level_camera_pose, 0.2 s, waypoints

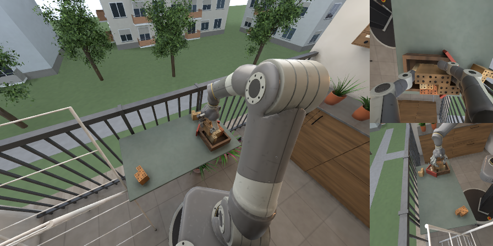R 156 645 526, 0 100 0, -46 0 89, 77, tips 0 -48 176, 30 23 178, 0 53 179, -30 81 178. Base. Camera 805, 0 76 65, 100 0 0
R539661382500600500454500589077t500500500i500500500m500500500r500500500 B500500500

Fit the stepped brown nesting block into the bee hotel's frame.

R539662381496600500453498588062t500519497m500483499r500490502
